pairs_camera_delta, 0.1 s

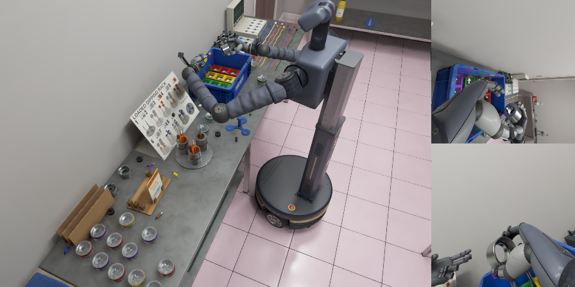R 61 -563 1887, -90 44 -7, -44 -85 28, 56, tips 14 11 124, 23 82 126, 6 82 125, -10 43 56, -22 42 51. L -56 -501 1789, 73 -60 32, 48 11 -87, 80, tips 15 0 124, 23 -94 125, 6 -94 125, -10 -40 66, -21 -40 59. Base. Camera 1305, -4 -67 -74

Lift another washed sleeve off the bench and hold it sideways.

R: position x=-27 y=+9 z=-31 rotation rx=-1.6 ry=-8.2 rz=+4.4 grip=-15 thumb thumb_x=+4 thumb_y=+34 thumb_z=-7 index index_x=-2 index_y=-17 index_z=-2 middle middle_x=+0 middle_y=-17 middle_z=-4 ring ring_x=+0 ring_y=+0 ring_z=+0 little little_x=+1 little_y=+0 little_z=+1 | L: position x=+4 y=-15 z=+11 rotation rx=+4.2 ry=+4.5 rz=-5.2 grip=-1 thumb thumb_x=+0 thumb_y=+0 thumb_z=+0 index index_x=+0 index_y=+0 index_z=+0 middle middle_x=+0 middle_y=+0 middle_z=+0 little little_x=-1 little_y=+0 little_z=-1 | base forward=+0 left=+0 turn_left=+0.0
